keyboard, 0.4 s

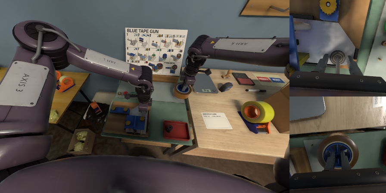R 252 475 429, 0 100 0, -10 0 -100, 15. L -5 543 304, 0 100 0, 10 0 100, 52. Base. Head 6 53. Camera 1438, 0 80 60, 100 0 0

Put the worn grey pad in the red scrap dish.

R> x6 L> x19
